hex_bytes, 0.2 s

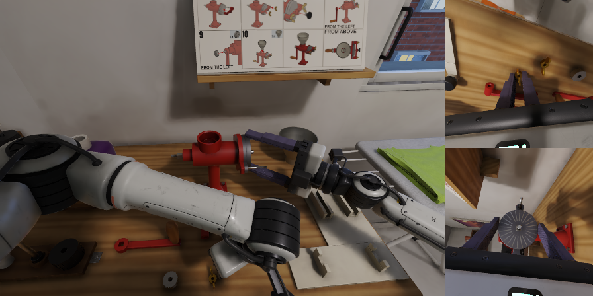R 71 318 396, -85 2 52, 0 100 -4, 91. L 19 471 205, -17 94 29, -87 0 -50, 16. Base. Head -6 38. Camera 479, 0 61 79, 100 0 0

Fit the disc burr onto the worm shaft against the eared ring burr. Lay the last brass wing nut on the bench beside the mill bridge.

81780A7F28008008005DA800800800800800800FFF800800800800800
